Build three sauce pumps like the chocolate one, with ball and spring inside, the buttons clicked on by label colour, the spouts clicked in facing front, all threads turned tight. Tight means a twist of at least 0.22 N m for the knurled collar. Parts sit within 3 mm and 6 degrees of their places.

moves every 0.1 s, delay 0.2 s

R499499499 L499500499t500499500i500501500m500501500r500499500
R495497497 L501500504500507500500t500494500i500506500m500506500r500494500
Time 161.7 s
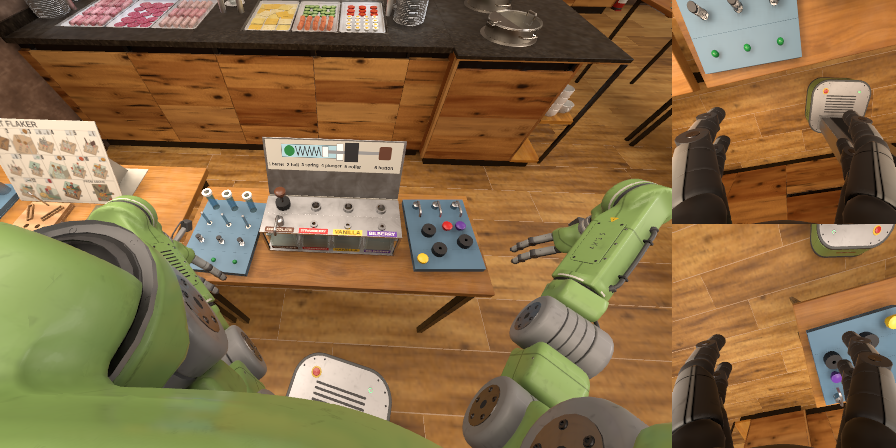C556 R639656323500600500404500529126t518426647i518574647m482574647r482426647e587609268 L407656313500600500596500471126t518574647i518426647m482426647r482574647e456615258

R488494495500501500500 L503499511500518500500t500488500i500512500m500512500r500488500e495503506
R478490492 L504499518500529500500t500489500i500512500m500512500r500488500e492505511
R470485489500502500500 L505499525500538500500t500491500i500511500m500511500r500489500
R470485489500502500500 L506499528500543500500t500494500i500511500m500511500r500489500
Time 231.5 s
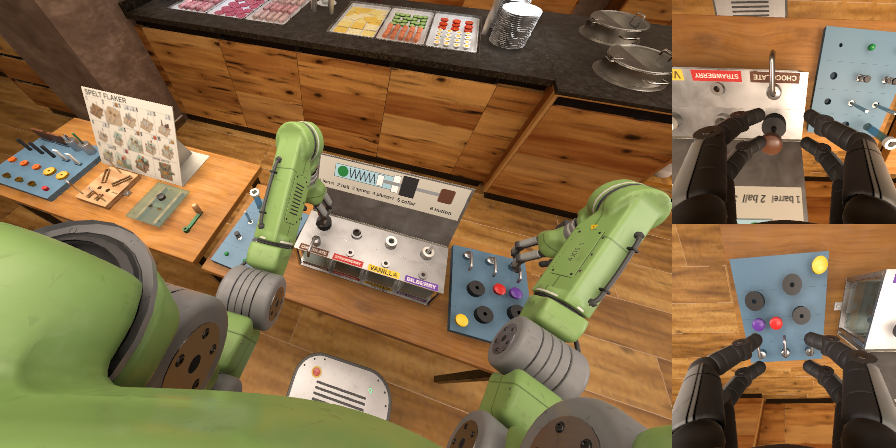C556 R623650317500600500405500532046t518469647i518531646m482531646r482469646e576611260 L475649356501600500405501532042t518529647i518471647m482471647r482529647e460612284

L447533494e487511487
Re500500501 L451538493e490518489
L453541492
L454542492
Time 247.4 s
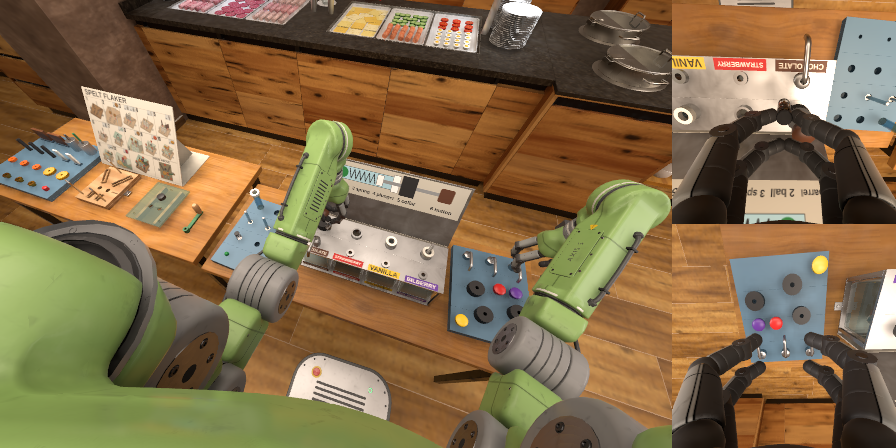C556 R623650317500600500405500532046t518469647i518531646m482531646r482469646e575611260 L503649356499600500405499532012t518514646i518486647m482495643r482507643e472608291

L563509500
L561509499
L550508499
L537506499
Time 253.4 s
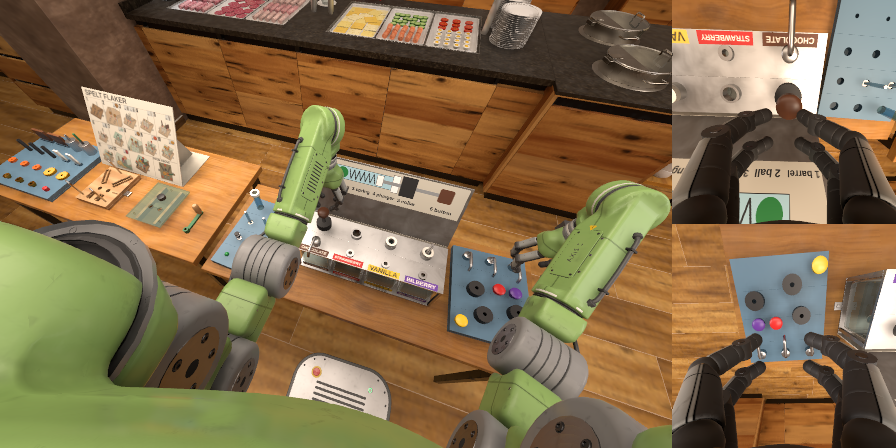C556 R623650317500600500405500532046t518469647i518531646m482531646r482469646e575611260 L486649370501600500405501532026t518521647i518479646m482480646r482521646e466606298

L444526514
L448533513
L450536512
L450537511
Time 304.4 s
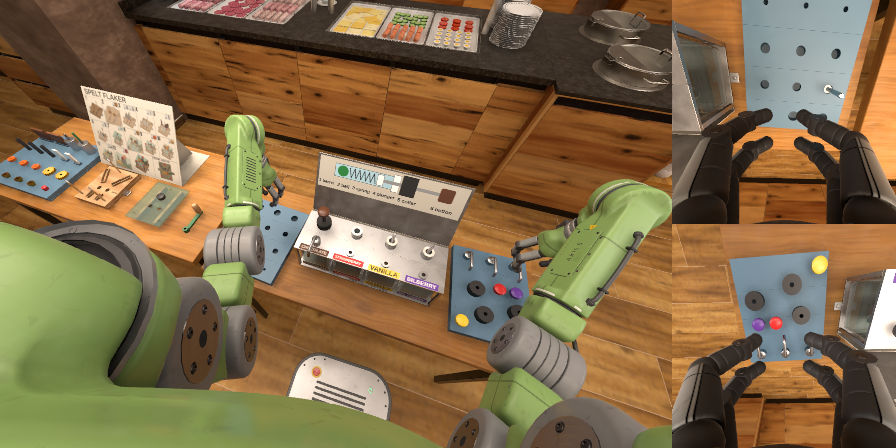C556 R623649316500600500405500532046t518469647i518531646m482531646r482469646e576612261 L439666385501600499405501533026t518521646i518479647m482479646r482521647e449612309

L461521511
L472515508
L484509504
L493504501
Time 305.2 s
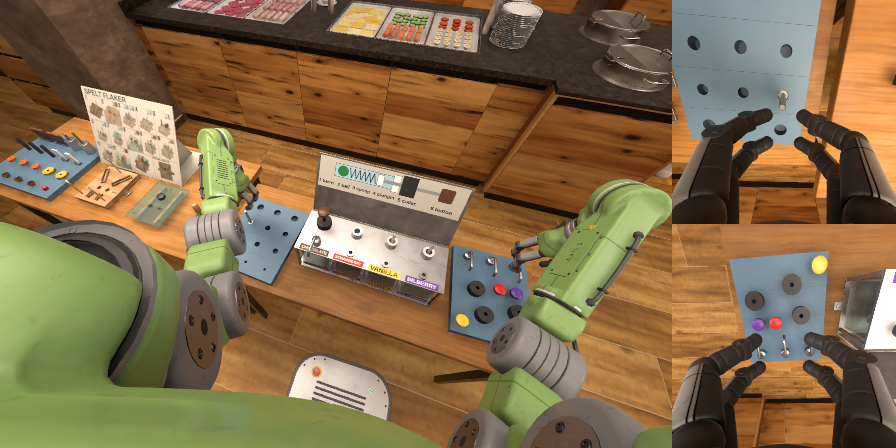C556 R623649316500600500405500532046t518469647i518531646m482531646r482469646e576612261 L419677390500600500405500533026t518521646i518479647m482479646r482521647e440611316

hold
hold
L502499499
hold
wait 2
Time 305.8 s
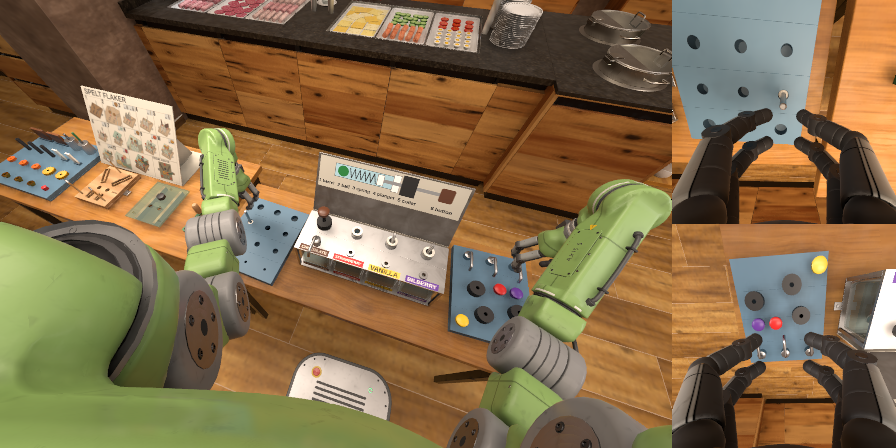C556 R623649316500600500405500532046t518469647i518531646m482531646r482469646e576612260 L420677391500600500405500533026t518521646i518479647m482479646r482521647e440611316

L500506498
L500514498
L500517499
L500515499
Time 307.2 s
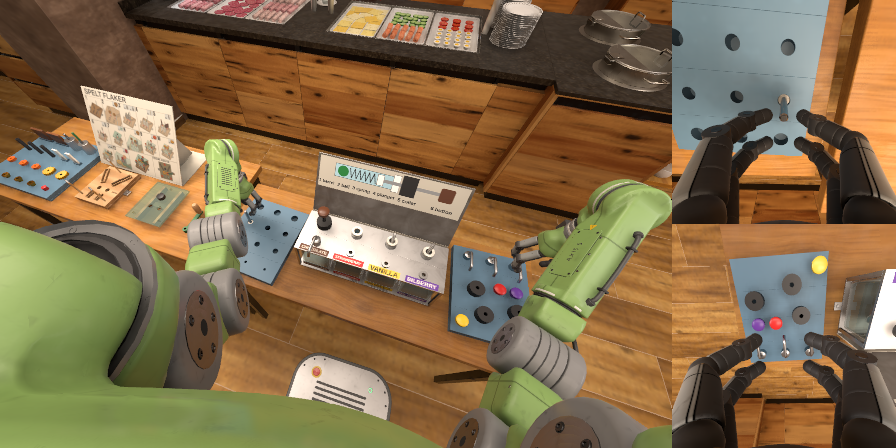C556 R623649316500600500405500532046t518469647i518531646m482531646r482469646e576612260 L420686390500600500405500533024t518520646i518480647m482480646r482519647e440614316

Lt500496500i500505500m500504500r500494500
Lt500496500i500505500m500504500r500494500
Lt500496500i500505500m500504500r500494500
Lt500496500i500505500m500504500r500494500
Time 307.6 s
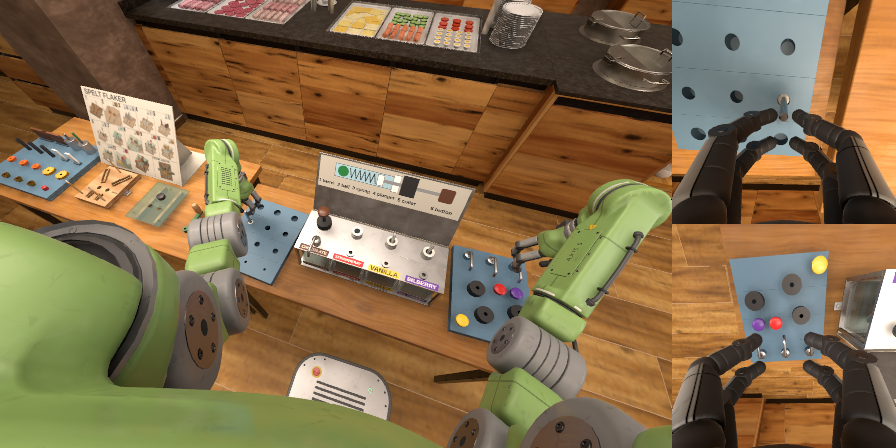C556 R623649316500600500405500532046t518469647i518531646m482531646r482469646e576612260 L420686390500600500405500533012t518515646i518486647m482485646r482513647e440613316

Lt500496501i500505500m500504501r500494500
Lt500501500i500500499m500504500
Li500500499m500505500
Lm500506500
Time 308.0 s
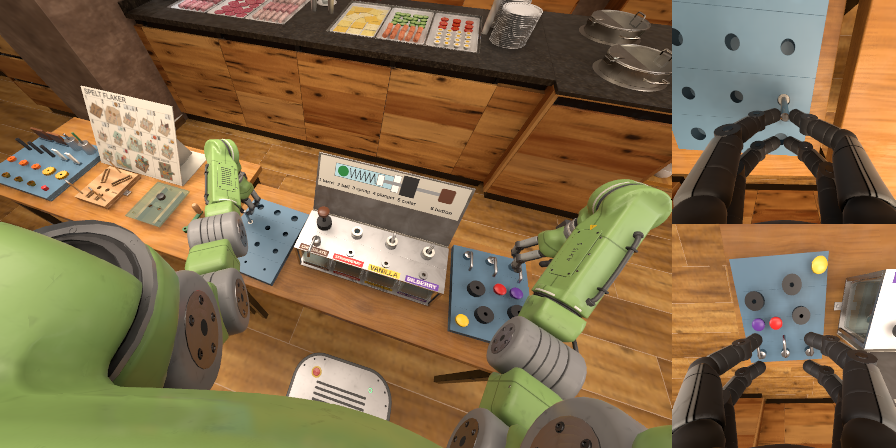C556 R623649316500600500405500532046t518469647i518531646m482531646r482469646e576612261 L420686390500600500405500533007t518512647i518489648m482489647r482506647e440613316

Lt500499499i500501499m500503499r500498499
Lt500488496i500515494m500514493r500484492
Lt500479490i500528485m500526483r500471482
L500497499t500474485i500536476m500535475r500463473
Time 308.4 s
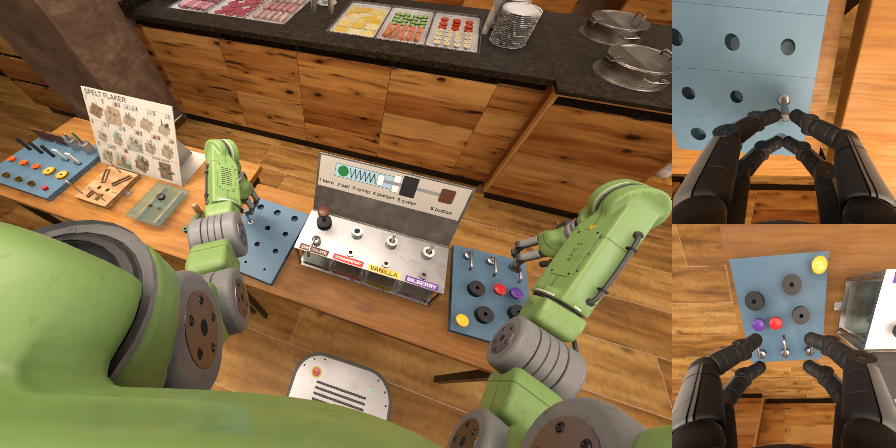C556 R623649316500600500405500532046t518469647i518531646m482531646r482469646e576612260 L420686390500600500405500533008t518513646i518489646m482492647r482506647e440613316

L500489499m500534476
L502480498i500535477
L514475497t500476486
L527474496
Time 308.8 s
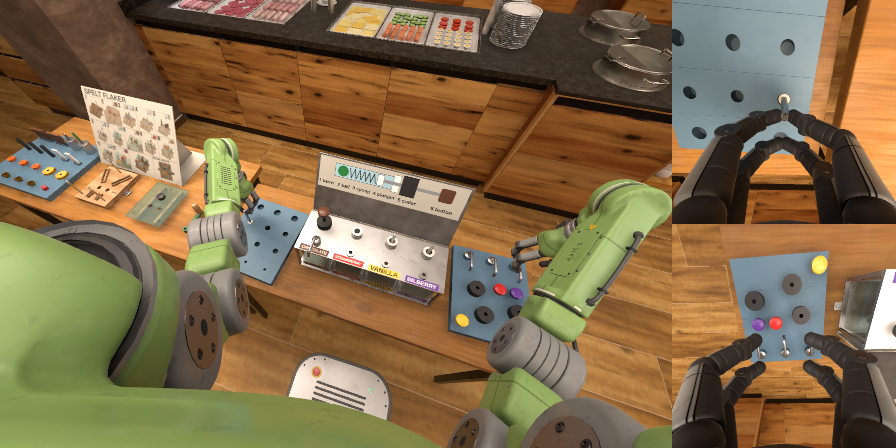C556 R623649316500600500405500532046t518469647i518531646m482531646r482469646e576612260 L420683390500600500405500533003t518510645i518491646m482494645r482503646e440613315

L541472495
L550469494
L554468493
L555468493
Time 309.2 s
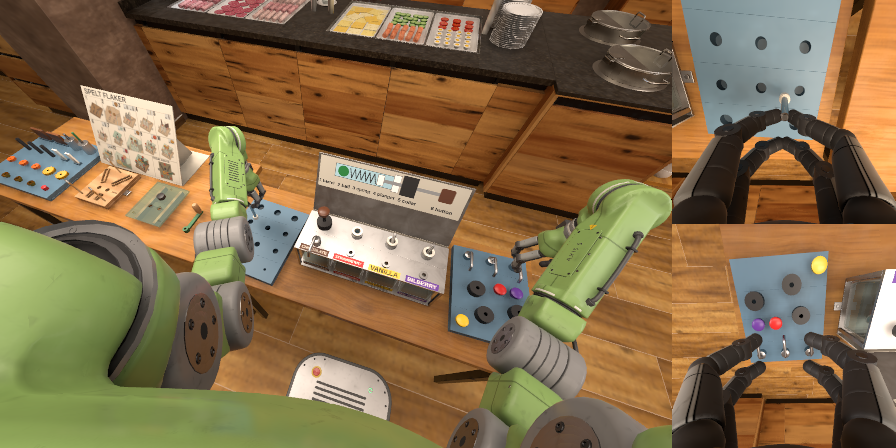C556 R623649316500600500405500532046t518469647i518531646m482531646r482469646e576612261 L433671389500600501405500533002t518510645i518491646m482494645r482503646e448613312

L555469494
L555469494
L555470492
L555472490
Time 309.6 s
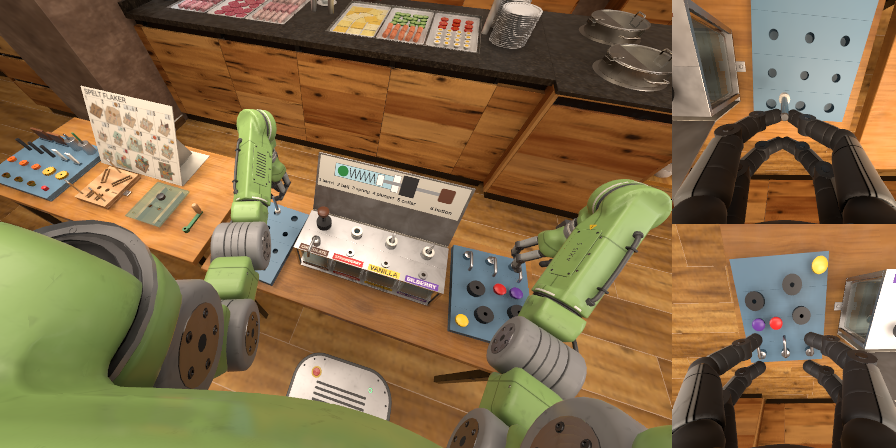C556 R623649316500600500405500532046t518469647i518531646m482531646r482469646e576612261 L457658387499600501405499533002t518510645i518491646m482494645r482503646e457609310

L557477487
L558483483
L557490479
L557496476
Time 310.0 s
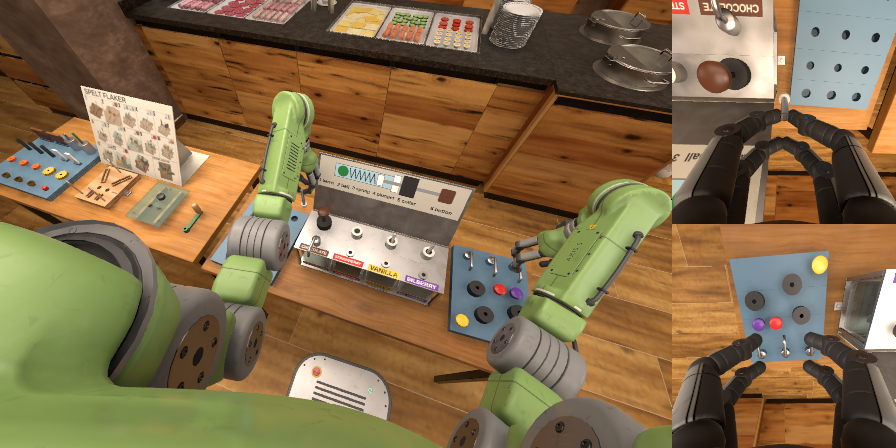C556 R623649316500600500405500532046t518469647i518531646m482531646r482469646e576612260 L482647382500600501405499533002t518510645i518491646m482494645r482503646e468605308

L556500475
L553502475
L542502479
L531501484
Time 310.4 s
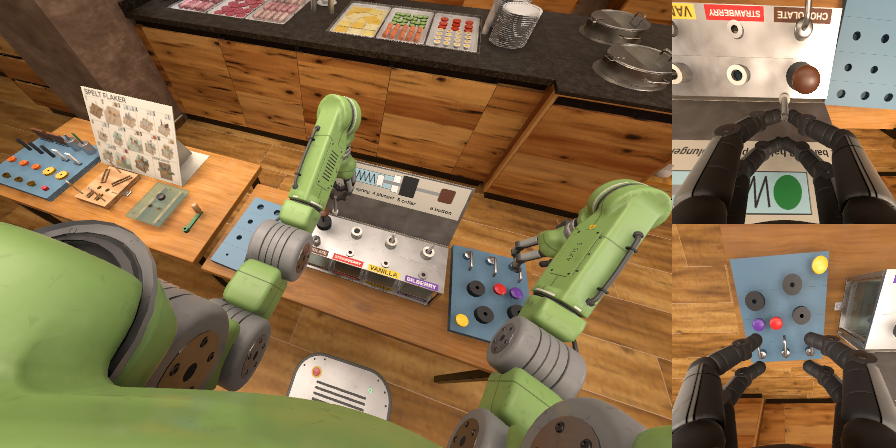C556 R623649316500600500405500532046t518469647i518531646m482531646r482469646e576612261 L507646372499600501405499532002t518510645i518491646m482494645r482503646e478607304

L518500490
L508500494
hold
hold
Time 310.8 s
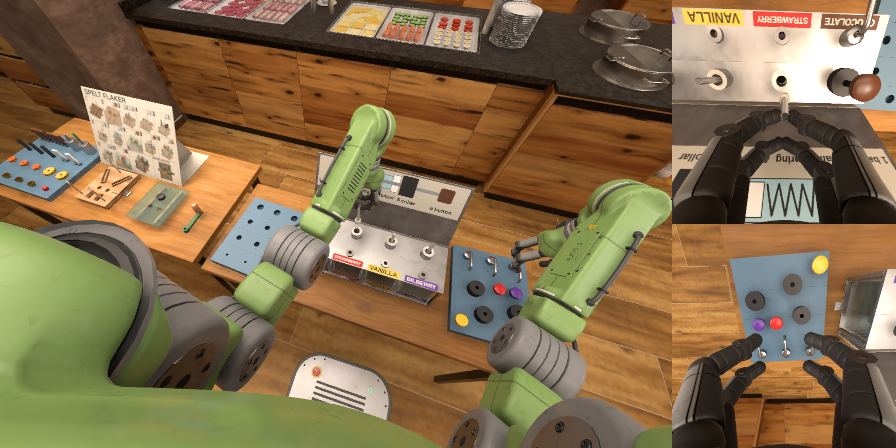C556 R623649317500600500405500532046t518469647i518531646m482531646r482469646e575612261 L519647366499600500405499533002t518510645i518491646m482494645r482503646e481608302

hold
hold
hold
hold
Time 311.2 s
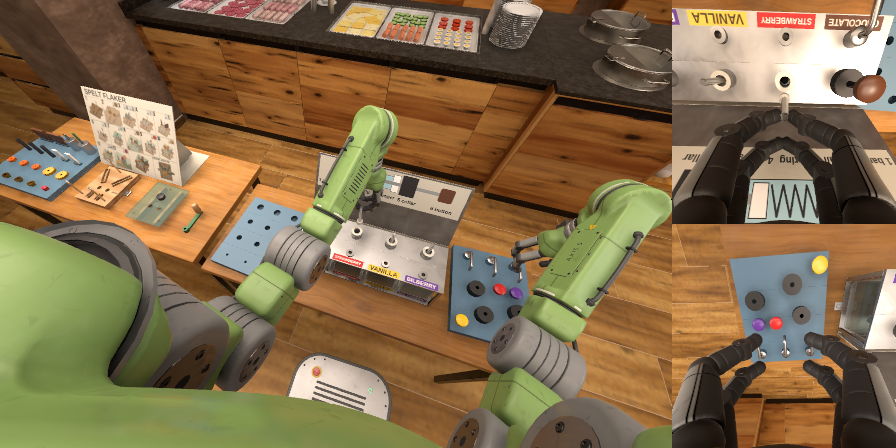C556 R623649316500600500405500532046t518469647i518531646m482531646r482469646e576612261 L520647366500600500405500533002t518510645i518491646m482494645r482503646e481608302

hold
L498499499
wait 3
L490501496497500493500
L482502492495500485500e477509495
L480503490494500482500e474512493
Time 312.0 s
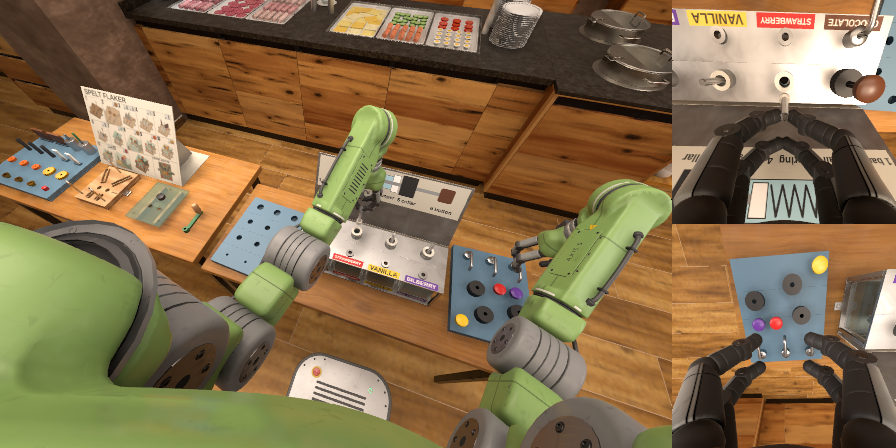C556 R623649316500600500405500532046t518469647i518531646m482531646r482469646e575612261 L518647365504600499405504532002t518510645i518491646m482494645r482503646e479609302

L483504490494500484500e478512493
L489505493496500490500
L496504497
L499503500
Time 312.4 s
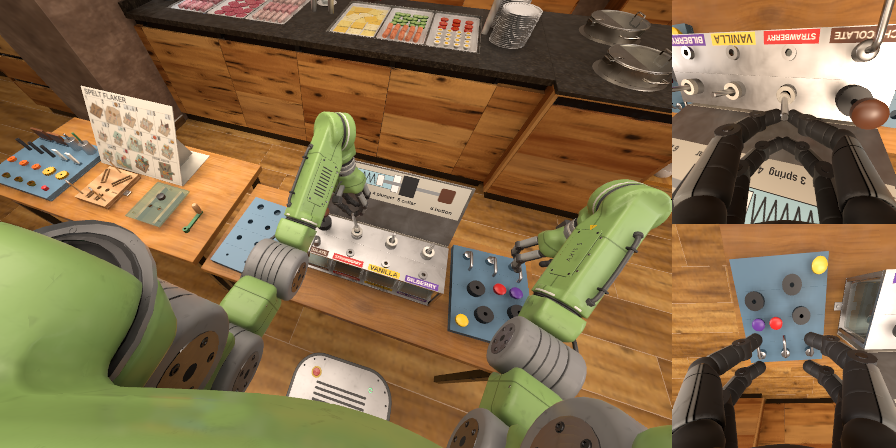C556 R623649317500600500405500532046t518469647i518531646m482531646r482469646e576612261 L513649361526596491409527531002t518510645i518491646m482494645r482503646e471613298

L498501500500500502500
L503499498503500508500
L509499495505500514500
L513499494506500517500
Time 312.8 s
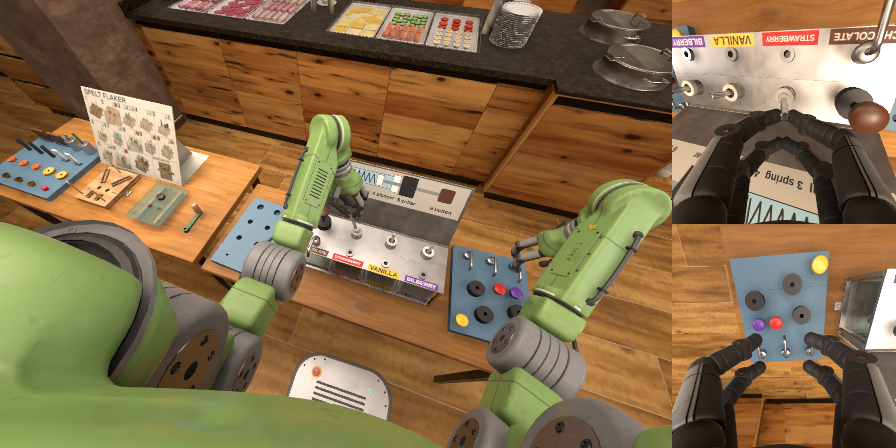C556 R623649316500600500405500532046t518469647i518531646m482531646r482469646e576612261 L512650361521597492408523531002t518510645i518491646m482494645r482503646e471613298

L513499494506500516500
L509500496504500510500
L503502498
hold
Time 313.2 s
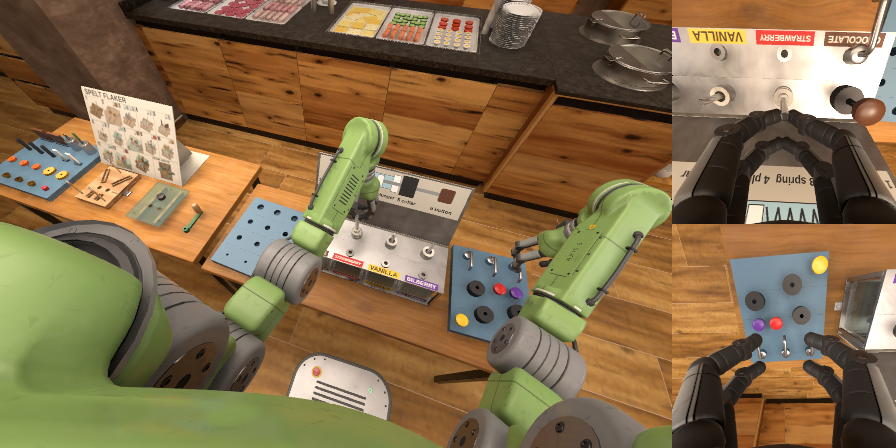C556 R623649317500600500405500532046t518469647i518531646m482531646r482469646e575612261 L517650360500600500405500532002t518510645i518491646m482494645r482503646e478610297

hold
Lt500482491i500528484m500526484r500472482
Lt500494498i500511496m500510496r500490496
Lt500501500i500499500m500499500r500501500
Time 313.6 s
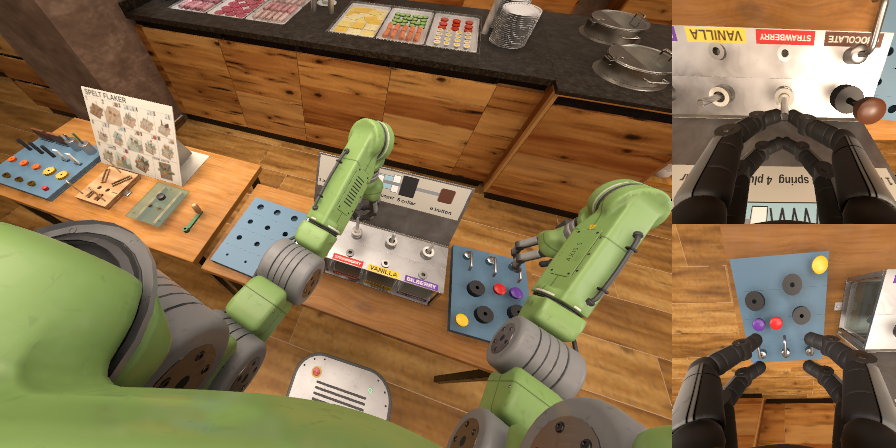C556 R623649317500600500405500532046t518469647i518531646m482531646r482469646e576612261 L518650360500600500405500532003t518510645i518491646m482494646r482503646e479610297

Lt500501500m500499500r500501500
Lt500501499i500498499m500499499r500501499
L498499499t500502499i500498499m500499499r500502499
L499492499t500504500i500496500m500497500r500503500
L499486499m500497500r500503500
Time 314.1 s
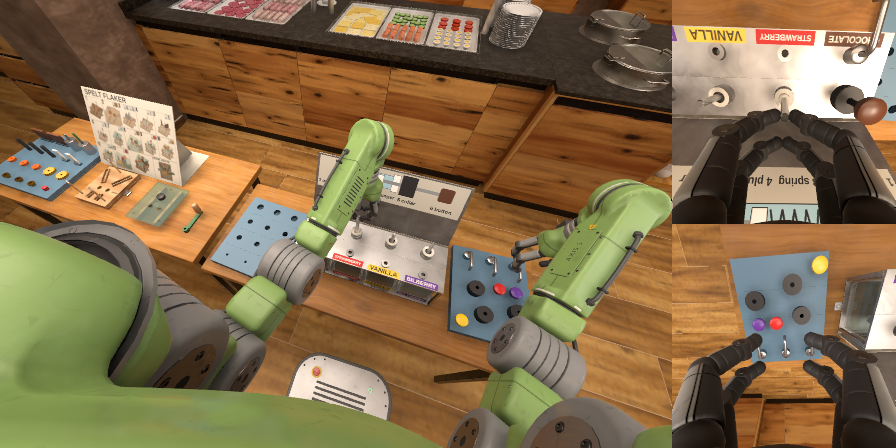C556 R623649317500600500405500532046t518469647i518531646m482531646r482469646e576612261 L517650360500600500405500532008t518512646i518488646m482491646r482506647e479610297

L499487499t500501500m500495500r500504500
L499491499t500500501r500508500
Li500499501m500496501
hold
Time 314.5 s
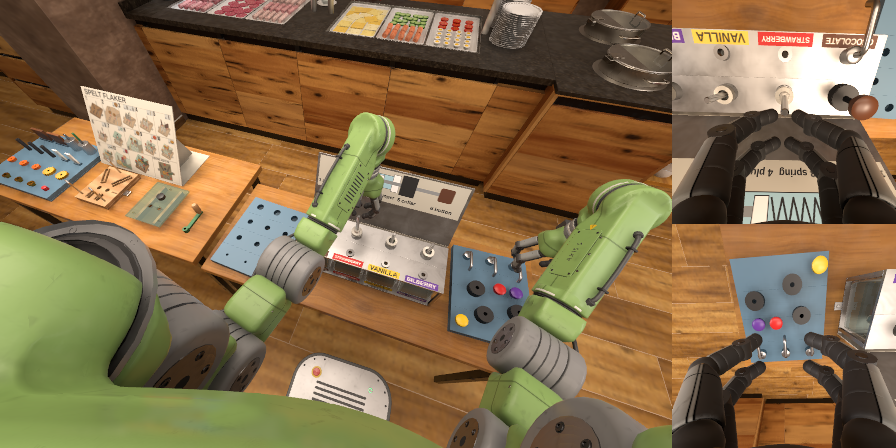C556 R623649317500600500405500532046t518469647i518531646m482531646r482469646e576612261 L517646360500600500405500532014t518515646i518485646m482488646r482509646e479607297

Lt500501500
hold
L499499499t500497500i500503500m500503500r500497500
Lt500495500i500505500m500505500r500495500
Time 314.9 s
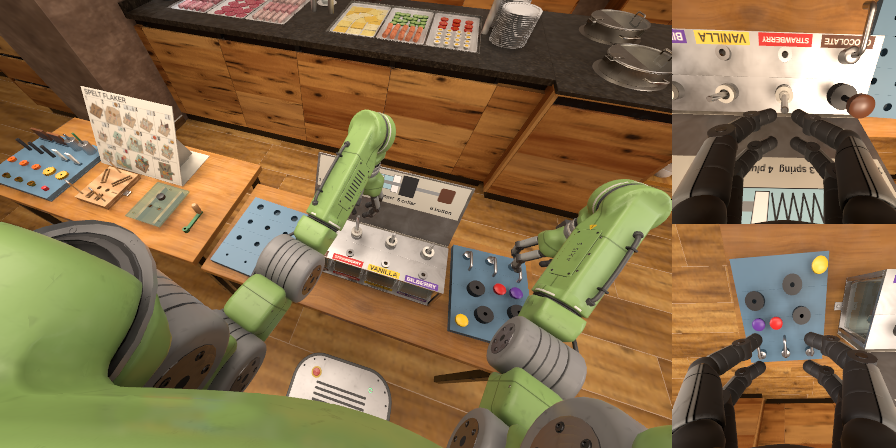C556 R623649317500600500405500532046t518469647i518531646m482531646r482469646e576612261 L517645360500600500405500532016t518516646i518484647m482485647r482516646e479607297

Li500505500
Lt500495500i500505500m500505500r500495500
Lt500495500i500505500m500505500r500495500
Li500505500m500505500r500495500
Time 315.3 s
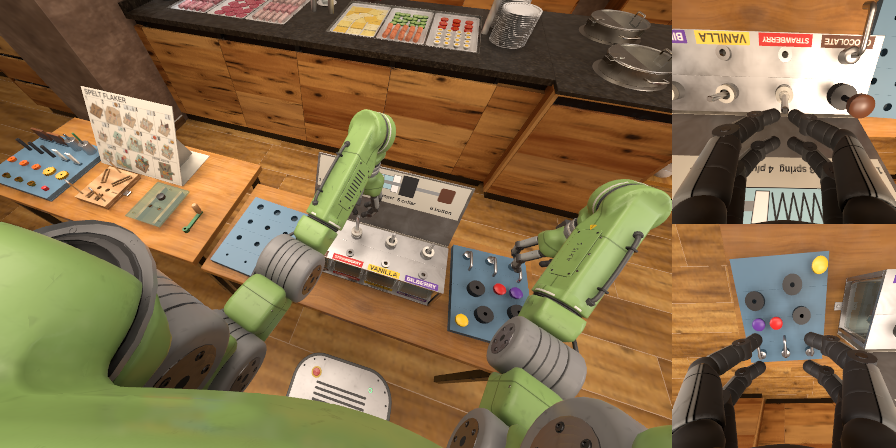C556 R623649317500600500405500532046t518469647i518531646m482531646r482469646e576612261 L518645360500600500405500532005t518511646i518489647m482489647r482511647e479607297

L499500499t500495500i500506500m500505500r500495500
Re501501501 L499506499t500496499i500506498m500506498r500494498e499496499
L499512499t500486493i500521489m500521489r500480489
L499516499t500483490i500526485m500525485r500475485
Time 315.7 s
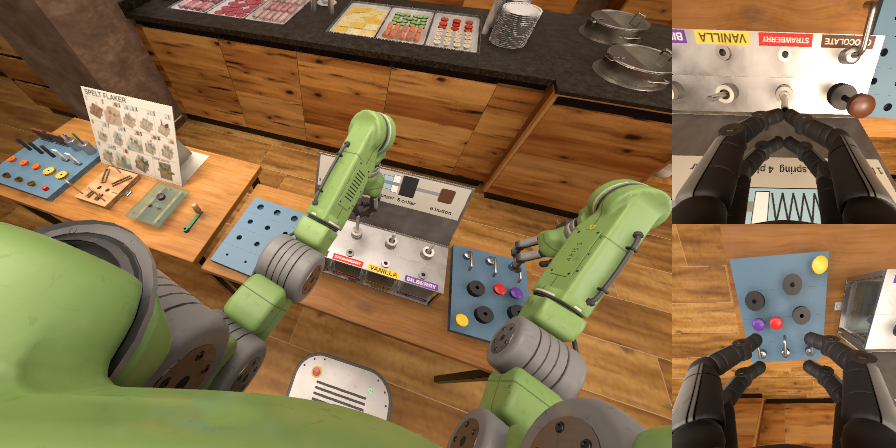C556 R623650316500600500405500532046t518469647i518531646m482531646r482469646e576613261 L518647360500600500405500532000t518506647i518493647m482494647r482507647e479607297

L498521499t500488494i500519490m500518491r500482491
L498521499t500493497i500513494m500511495r500489495
L498519499t500495499i500510496m500508497r500492497
L498517499
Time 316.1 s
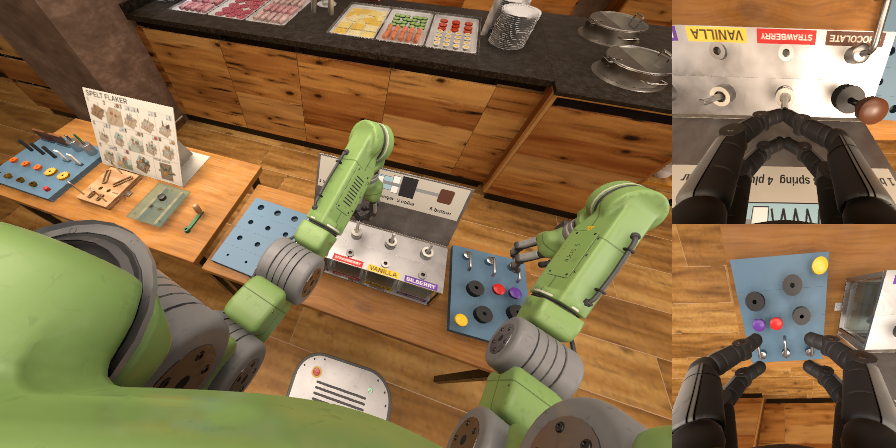C556 R623650317500600500405500532046t518469647i518531646m482531646r482469646e576613262 L518653360500600500405500532000t518504646i518493647m482495646r482506646e479610297

L498516499t500495498i500510496m500509496
L498513498
L498511498
hold
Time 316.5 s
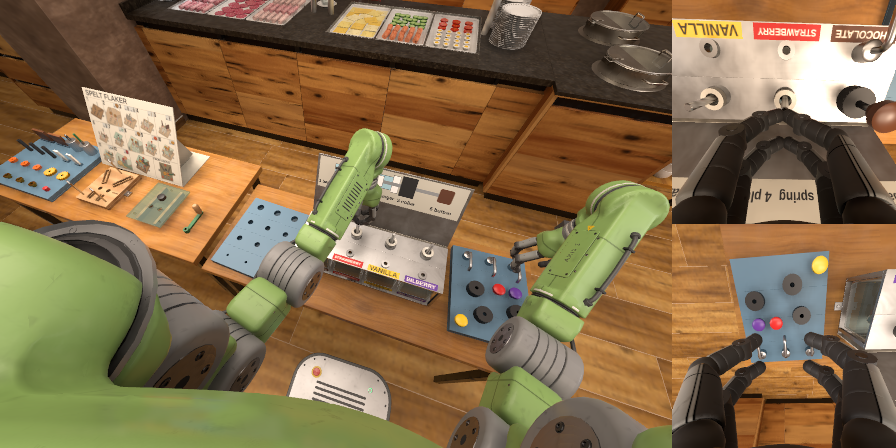C556 R623650317500600500405500532046t518469647i518531646m482531646r482469646e576613261 L518657360500600500405500532000t518505646i518493647m482494647r482506646e478612297

hold
hold
R496510501500498500500t500502500i500497500m500497500r500503500 L498499499t500498499i500505498m500505498r500495498
R492523501500495500500t500508499i500489498m500489498r500511498e494511496 L497489501t500499500i500501500m500501500r500499500e500501499
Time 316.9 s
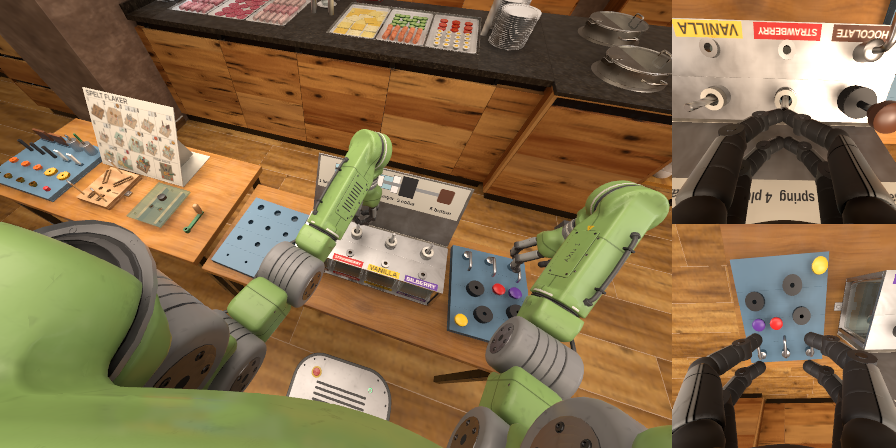C556 R623650317500600500405500532046t518469647i518531646m482531646r482469646e576613262 L518657361500600500405500532000t518504645i518493646m482495647r482506646e479612297

R488538502500492500500t500503499i500495499m500495499r500505499e490518493 L486482503t500503500i500498500m500496500r500503500
R484548502500490500500t500499500i500502500m500502500r500498500 L470480504t500509501i500493500m500491500r500508500
R482553500500489500500i500506501m500506501r500494501 L453482504t500515500i500488499m500486499r500513499
R482553500501489499500 L441485506t500518501i500483500m500483500r500517500
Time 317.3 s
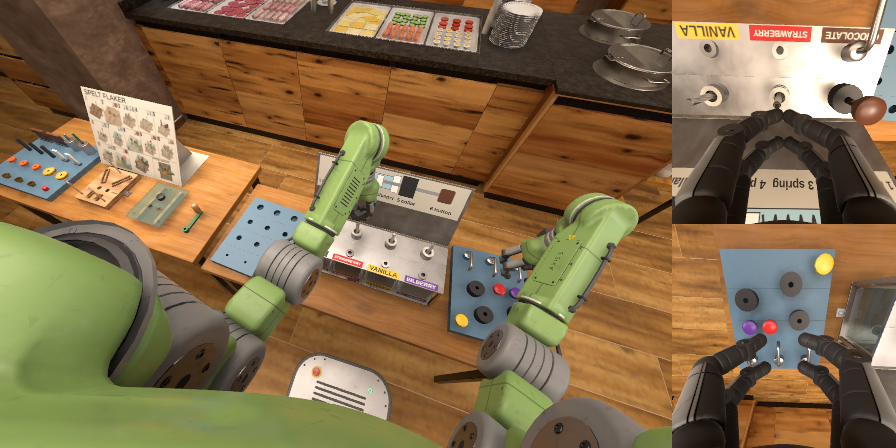C556 R618665317500600499402500521036t518472646i518525646m482525646r482475646e572620258 L512650361500600500405500532001t518508646i518491647m482491647r482509647e476610296

R485545501501491499500 L436492507t500517500i500483500m500483500r500517500
R489533501501494500500 L435498508
R494519501501496500500e498507498 L436502508e478491496
R497509500e498507499 L436505508
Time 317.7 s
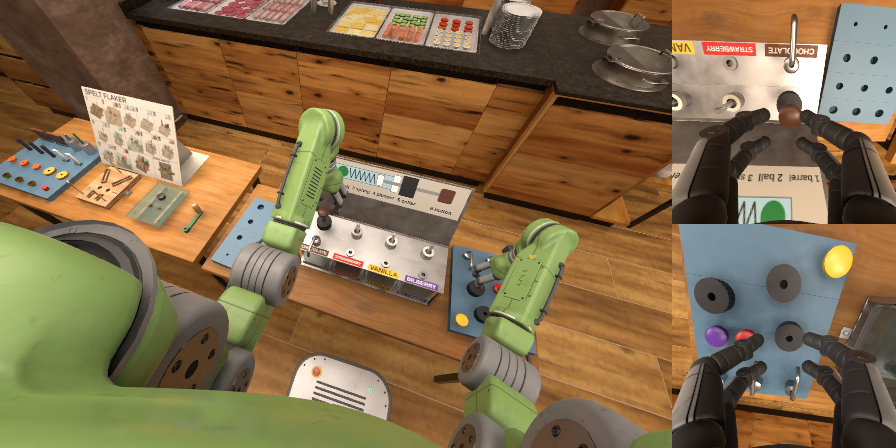C556 R613685319500600500400500508043t518470646i518529646m482529646r482471646e568629256 L486646365501600500405501532040t518529646i518473647m482473647r482527647e465608294

R499503499e499504500 L436506507
R499501498 L436506507
L436505507
L438506507
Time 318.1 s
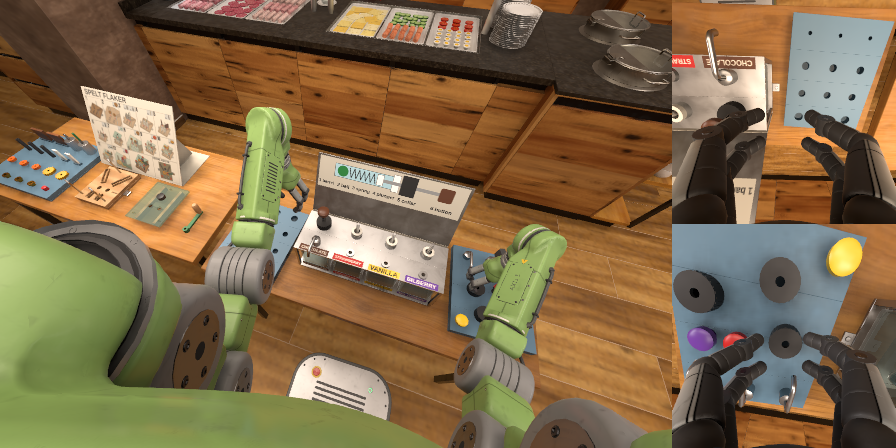C556 R612688319500600500400500506043t518470646i518529646m482529646r482470646e568631255 L458648369501600500405501532044t518530646i518470647m482470647r482530647e456606294

L449504506
L462503504
L477501502
L489500500
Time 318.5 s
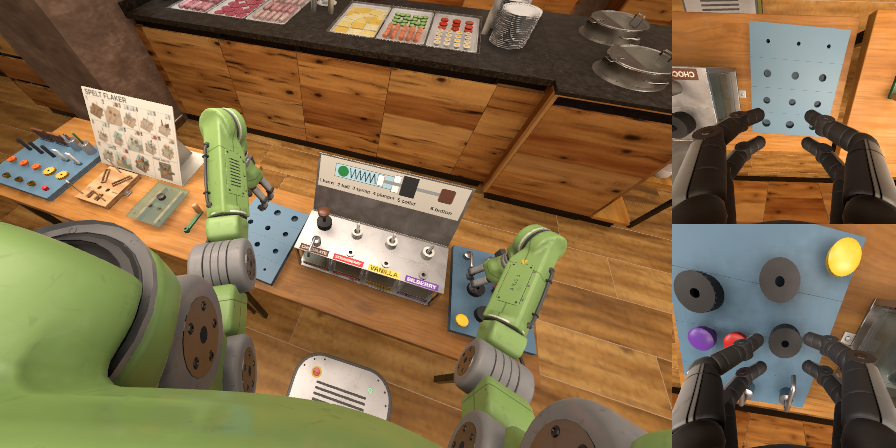C556 R612688318500600500400500506043t518470646i518529646m482529646r482470646e568631255 L436651371501600500405501532044t518530646i518470647m482470647r482530647e449606297

hold
L500499499
hold
hold
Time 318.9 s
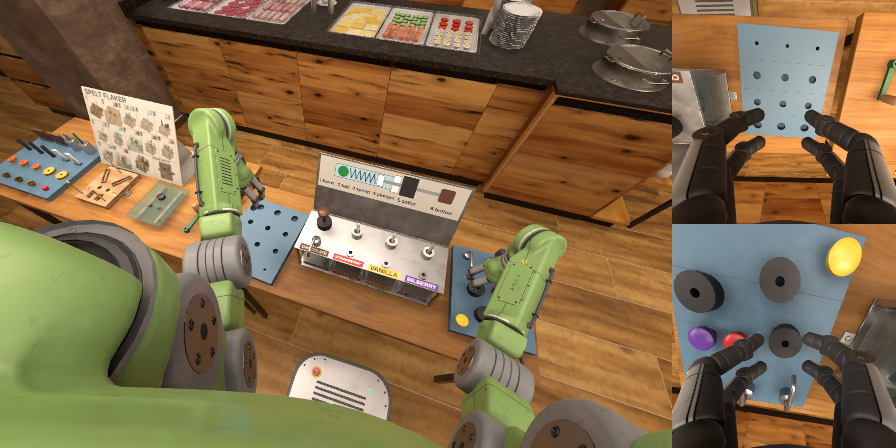C556 R612688319500600500400500506043t518470646i518529646m482529646r482470646e568631255 L432651372500600500405500532044t518530646i518470647m482470647r482530647e447606298

hold
hold
hold
L501500498
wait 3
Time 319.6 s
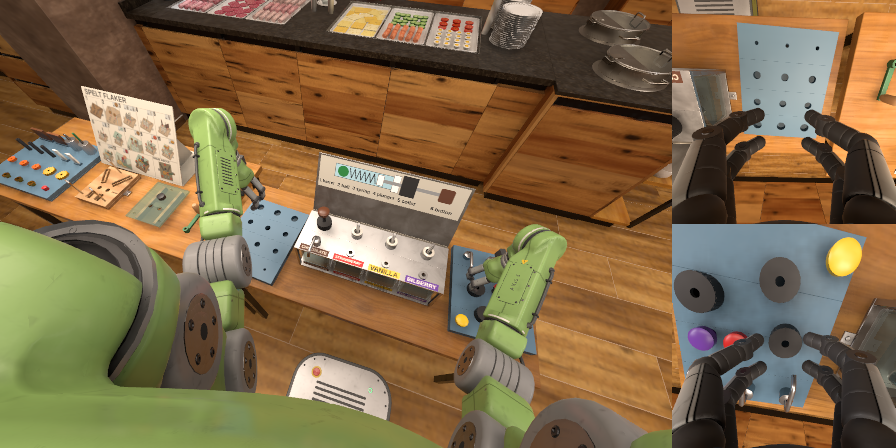C556 R612688318500600500400500506043t518470646i518529646m482529646r482470646e568631255 L433651372500600500405500532044t518530646i518470647m482470647r482530647e448606298

R499507500
R499515501 L500499499
R499518500
R499516500
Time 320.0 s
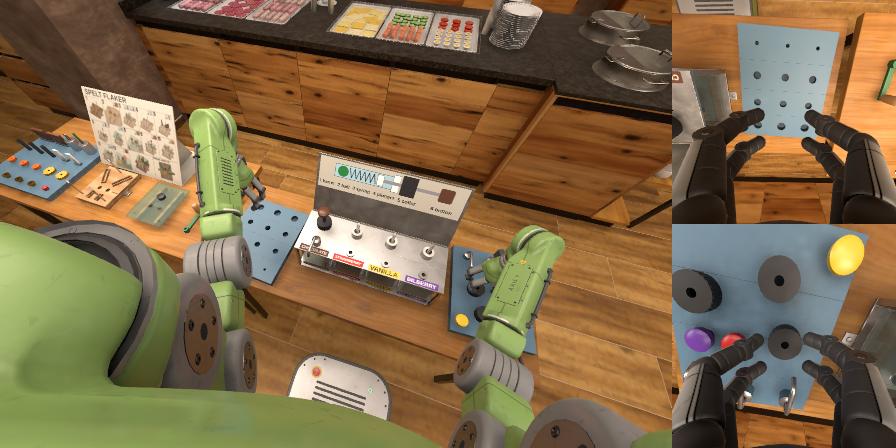C556 R612691319500600500400500506043t518470646i518529646m482529646r482470646e568632255 L433651372500600500405500532044t518530646i518470647m482470647r482530647e448606298

R499511500
R500506499
R500502499
hold
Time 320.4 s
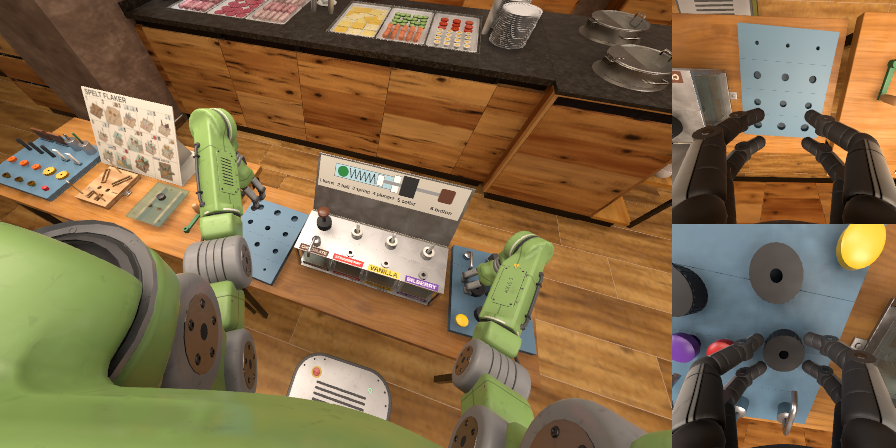C556 R612697319500600500400500506043t518470646i518530646m482530646r482470646e568633255 L433651372500600500405500532044t518530646i518470647m482470647r482530647e448606298

hold
Rt500505500i500495500m500495500r500505500
R500499499500499500500t500511500i500489500m500489500r500511500
Rt500502500i500496500m500496500r500504500
R500500499500500500500t500508498i500488497m500488497r500512497
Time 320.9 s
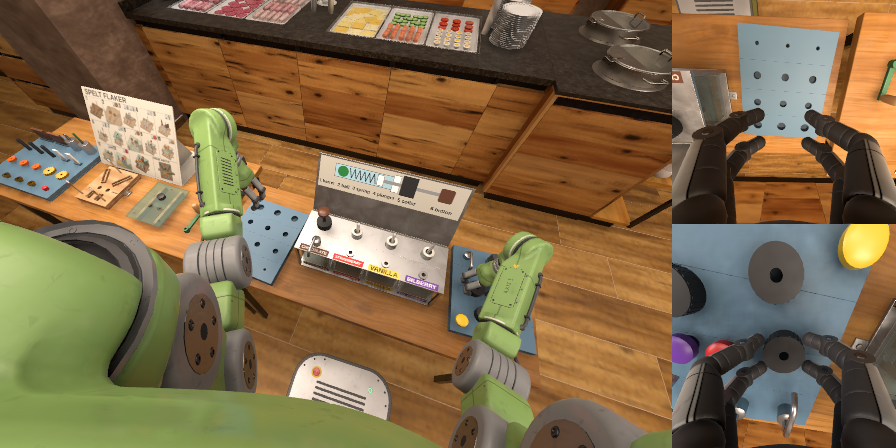C556 R612697319500600500400500506035t518475646i518526646m482526646r482474646e568633255 L433651372500600500405500532044t518530646i518470647m482470647r482530647e448606298

R500500499t500513495i500480493m500481493r500519493
Rt500512496i500483494m500484494r500516494
Rm500486495
R500498499r500515495
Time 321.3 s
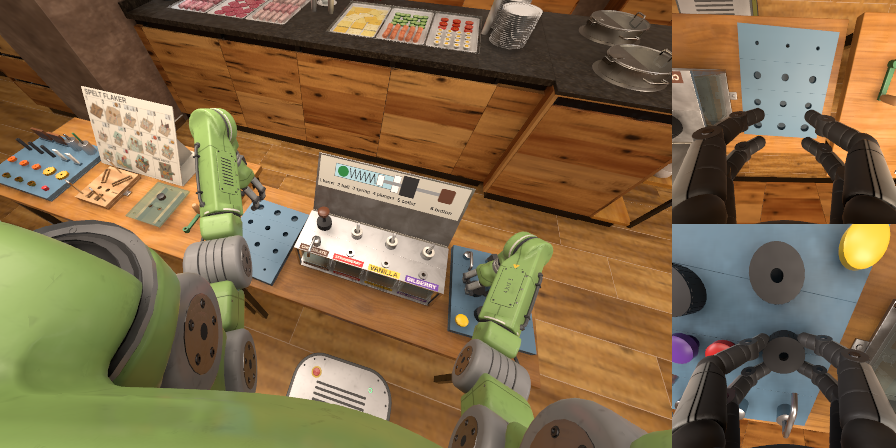C556 R612697319500600500400500506029t519477646i518523646m482522646r482478646e568633255 L433651372500600500405500532044t518530646i518470647m482470647r482530647e448606298

R497490500500496500500
R493481501500490500500
R486473504500477500500
R478467506500465500500
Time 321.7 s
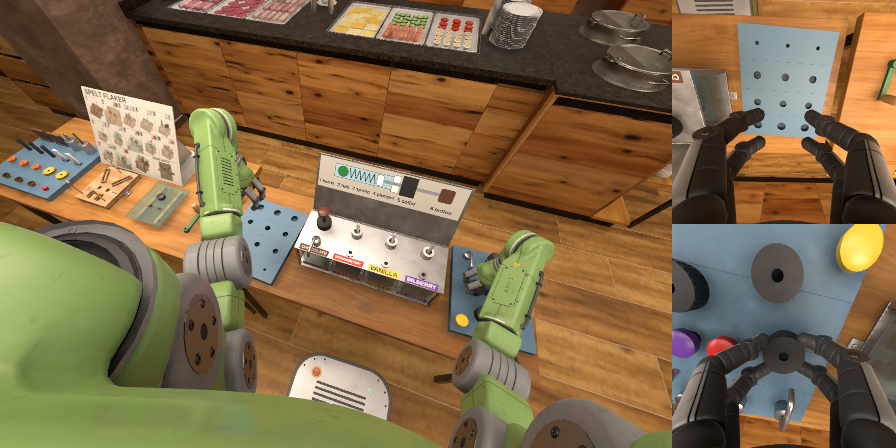C556 R610693319500600500400500499029t519477646i518523646m482522646r482478646e567632255 L433651372500600500405500532044t518530646i518470647m482470647r482530647e447606298

R474465507500460500500t500512496i500482494m500484495r500518494
R474465507500458500500t500514495i500480493m500481493r500520493
R473465508500457500500t500515494i500477491m500479492r500522491
R473465508499457500500
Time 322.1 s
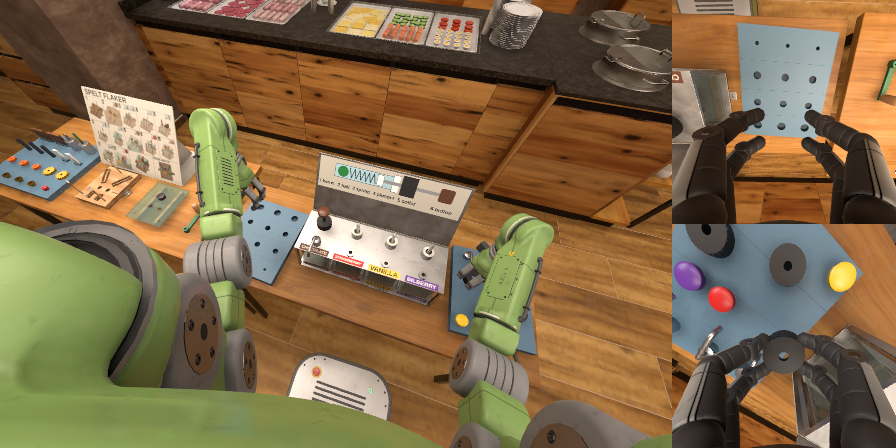C556 R600678323501600501417501444029t519478646i518522646m482522646r482478646e564627255 L433651372500600500405500532044t518530646i518470647m482470647r482530647e448606298

R474465507499457500500r500522492
R474465507499457501500
R474466507500457501500
R473467508500458501500
